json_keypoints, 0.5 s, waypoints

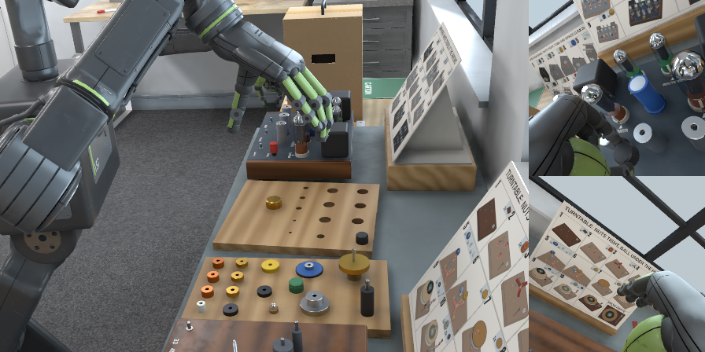R 422 -336 453, 0 0 -100, 97 -26 0, 96, tips 15 -12 123, 21 106 124, 4 106 125, -13 107 122, -28 104 102. L 436 646 162, 1 -1 -100, -96 -29 0, 9, tips 16 -32 124, 15 -66 125, 6 -45 62, -10 -43 56, -22 -42 51. Base. Camera 399 -1087 735, 0 91 -42, 100 -3 -7
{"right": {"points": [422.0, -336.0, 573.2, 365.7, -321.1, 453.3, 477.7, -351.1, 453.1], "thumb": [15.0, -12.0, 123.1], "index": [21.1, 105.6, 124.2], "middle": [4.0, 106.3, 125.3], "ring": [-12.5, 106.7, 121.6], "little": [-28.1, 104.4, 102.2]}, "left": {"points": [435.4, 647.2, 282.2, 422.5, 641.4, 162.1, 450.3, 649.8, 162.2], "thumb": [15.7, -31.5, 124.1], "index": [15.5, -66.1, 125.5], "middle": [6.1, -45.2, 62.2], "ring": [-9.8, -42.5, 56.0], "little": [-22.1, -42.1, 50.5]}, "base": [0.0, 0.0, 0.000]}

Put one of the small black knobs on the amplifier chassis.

{"right": {"points": [422.3, -336.0, 573.2, 365.7, -321.1, 453.4, 477.7, -351.2, 452.9]}, "left": {"points": [438.4, 737.8, 236.2, 430.0, 734.6, 116.1, 449.1, 740.5, 116.3], "thumb": [16.3, -46.0, 120.1], "index": [17.1, -51.4, 121.1], "middle": [6.1, -44.7, 62.6], "ring": [-9.9, -42.3, 56.2], "little": [-21.6, -41.7, 50.9]}, "base": [-0.2, 0.0, 0.001]}
